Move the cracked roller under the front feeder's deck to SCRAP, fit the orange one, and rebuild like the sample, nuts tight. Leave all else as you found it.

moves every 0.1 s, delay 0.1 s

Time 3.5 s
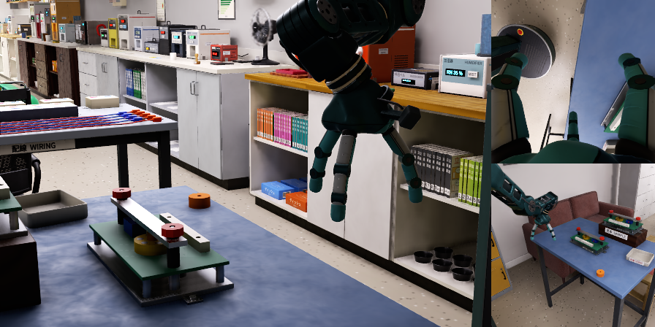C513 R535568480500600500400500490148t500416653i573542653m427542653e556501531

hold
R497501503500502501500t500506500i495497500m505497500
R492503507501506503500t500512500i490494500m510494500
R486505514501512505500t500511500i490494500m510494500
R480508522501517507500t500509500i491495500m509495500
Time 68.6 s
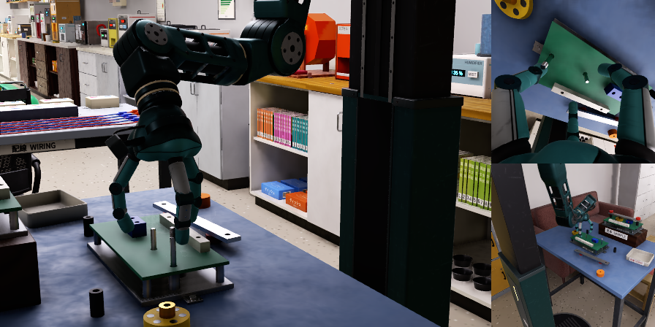C513 R470576475500600500453500588107t500437654i553531654m447531654e508520538

Rt500466484i533519484m467519484
Rt500482489
Rt500493494
Rt500494495
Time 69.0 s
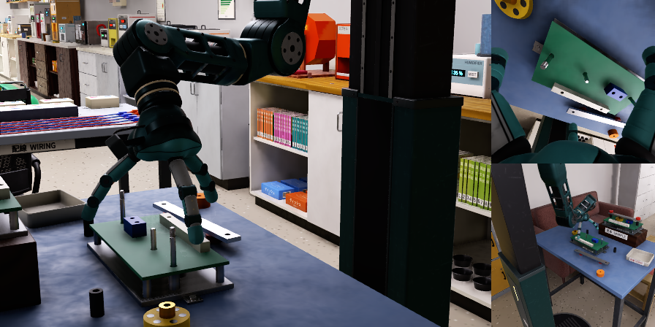C513 R470576475500600500453500588148t500394639i594554638m406554638e508520538

Rt500499498
R500501500t500508506i498499501m503499501
R499507500t500514511i492495505m508495505
R499515500t500513510i489494508m511494508
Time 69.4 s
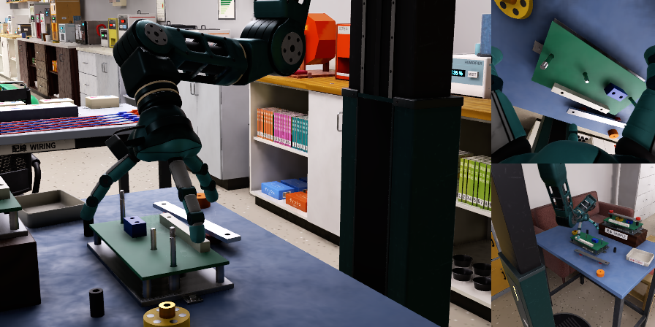C513 R470576475500600500453500588148t500396639i593554638m407554638e508520538

R500520501t500510508i490494508m510494508
R500520500t500504503i491495507m509495507
R500518500t500507504i490494507m511494507
R500514500t500510504i488493506m512493506
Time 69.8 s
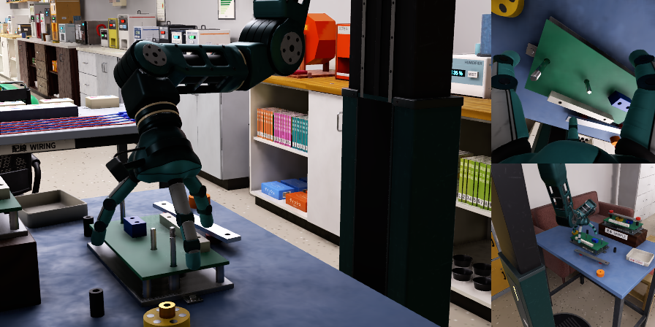C513 R469585475500600500453500588148t500408649i580546648m420546648e507520537

R500508501t500510504i488493504m511494504
R500503500t500507502i490494502m509495502
Rt500505501i491495501m509495501
Rt500504500i499500500m505497500
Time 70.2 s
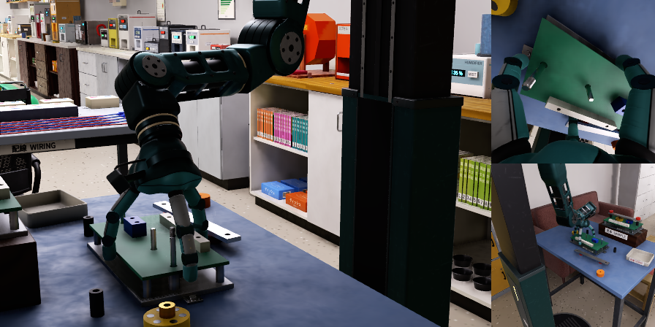C513 R469587475500600500453500588141t500419653i568539652m432539652e507520537

Rt500506500m500500501
Rt500502501i487493503m511493503
Rt500510504i474485504m524486504
Rt500517505i464480502m535480502
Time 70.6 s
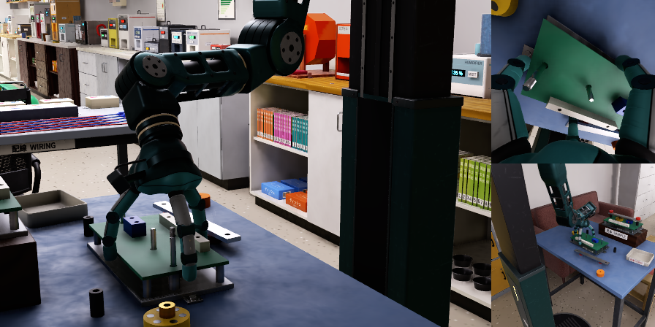C513 R469587475500600500453500588139t500421653i567539652m433539653e507520537

Rt500518504i466481502m533481502
R500500501500501500500t500516503i466481502m533481502
hold
Ri466481502m534482502
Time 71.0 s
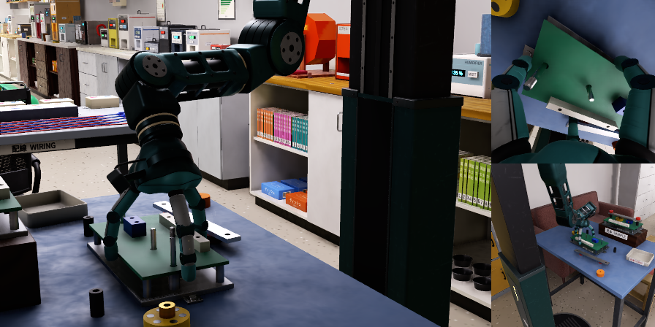C513 R470587475500600500454500589136t500424654i566538652m434538653e507520537

R500499501i466481502m534482502
R500490501
R500481501i466481502m534482502
R499473501i466482502m534482502
R500471501i465482502m534482502
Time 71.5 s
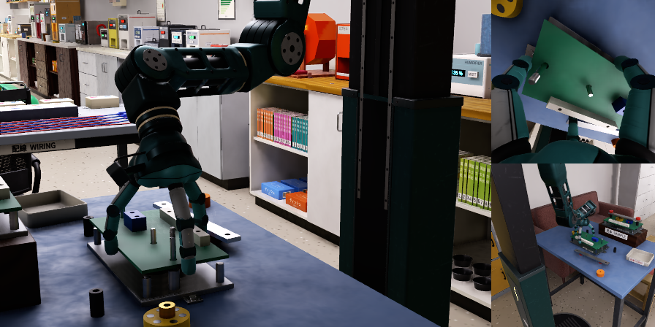C513 R470583475500600500454500589136t500424654i566538652m434538653e508520538

R500469501i465482502m534482502
R500469501i466482502m534483502
R500470500i466482502m534483502
R502472499500501500500i465482502m535483502
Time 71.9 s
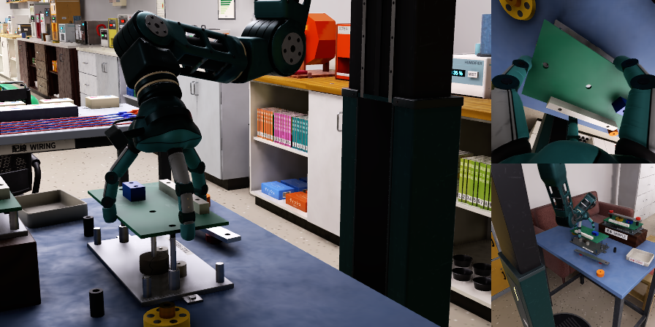C513 R470570475500600500454500589136t500424655i566538652m434538653e508520538

R512478495500504500500i465482502m535483502
R525487490501506500500i465482502m535483502
R538500486501508500500t500515503i464482502m535483502
R546509483500508500500i464482502m535483502
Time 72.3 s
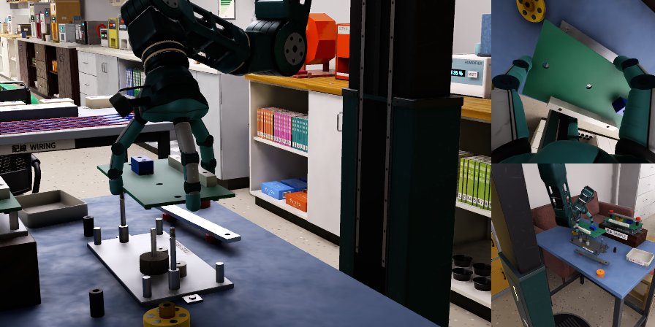C513 R474563474500600500458500591136t500424655i566538652m434538653e510521538

R549515482500507500500i464482502m535483502
R549518482500504500500i464483502m535484502
R547522483i465483502m535484502
R545525483500498500500i464483502m535484502
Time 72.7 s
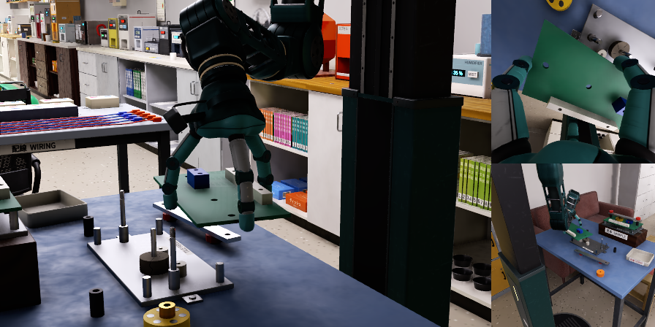C513 R496569466500600500467500594136t500424655i566538653m434538653e518522541

R543529484500495500500i464483502m536484502
R540532485500492499500i464483502m536484502
R532535488500491499500t500514503i464483502m536484502
R522535492499491500500i464484502m536485502
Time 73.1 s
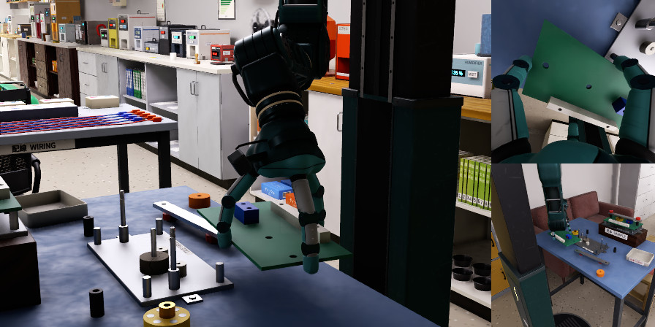C513 R513582459500600500460500592136t500424655i566538653m434538653e521522539

R511529496t500514502i464484502m536485502
R503519499t500511502i473488503m527489503
R499508500t500504501i491496502m509496502
Rt500499500i501500500m499500500
